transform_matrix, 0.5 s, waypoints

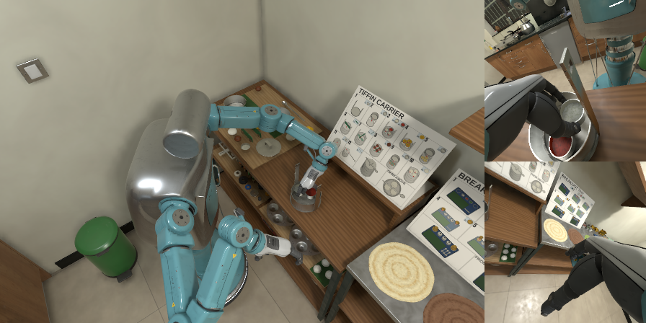R 401 -313 1052, 0 0 -100, 100 0 0, 96, tips 15 -12 123, 21 106 124, 4 106 125. L 511 107 810, -25 12 -96, 42 91 0, 27, tips 15 -17 124, 15 -73 125, 6 -45 63. Base. Camera 393 -703 1947, -10 65 -75, 99 5 -9
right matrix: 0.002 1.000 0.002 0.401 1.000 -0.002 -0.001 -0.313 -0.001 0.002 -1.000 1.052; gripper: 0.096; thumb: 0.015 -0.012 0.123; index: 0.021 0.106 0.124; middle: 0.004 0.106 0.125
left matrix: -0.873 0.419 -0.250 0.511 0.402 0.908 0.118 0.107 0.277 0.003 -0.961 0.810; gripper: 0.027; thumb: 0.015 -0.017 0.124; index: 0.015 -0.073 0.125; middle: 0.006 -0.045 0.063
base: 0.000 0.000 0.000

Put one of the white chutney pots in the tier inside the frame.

right matrix: 0.002 1.000 0.002 0.401 1.000 -0.002 -0.001 -0.313 -0.001 0.002 -1.000 1.051
left matrix: -0.873 0.419 -0.248 0.511 0.402 0.908 0.119 0.106 0.275 0.004 -0.962 0.787; gripper: 0.012; thumb: 0.016 -0.030 0.122; index: 0.016 -0.061 0.123
